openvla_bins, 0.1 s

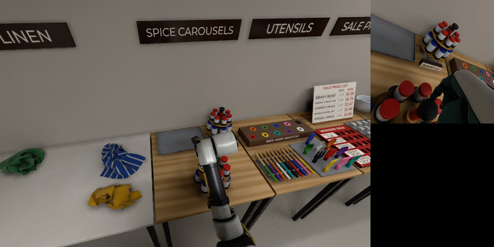R 144 155 693, 1 79 62, 26 -59 76, 24, tips 14 20 124, 15 74 125, 6 43 74, -10 40 65, -21 39 59. Base. Head -16 38. Camera 781, 0 -79 -62

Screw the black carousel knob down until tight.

128 128 128 128 100 106 64 128 128 128 128 128 128 128 128 128 128 128 128 128 128 129 128 128 128 128 128
